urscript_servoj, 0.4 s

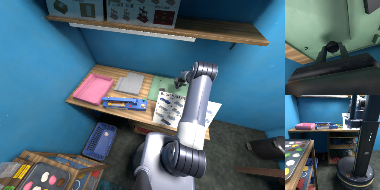R joints 3 70 59 -1 31 3, 708 -31 852, 34 -3 -94, 8 100 0, 41. Torso joints 591. Base. Head 14 56. Camera 11 170 1605, 54 14 -83, 24 -97 0
servoj([0.0451, 1.2209, 1.0377, -0.0203, 0.5374, 0.0553])
rq_move(161)
set_torso([0.591])
set_base([0.000, 0.000, 0.0000])
set_head([0.2454, 0.9769])

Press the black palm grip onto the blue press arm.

servoj([-0.1547, 1.0749, 1.3059, -0.1381, 0.4279, 0.3073])
rq_move(183)
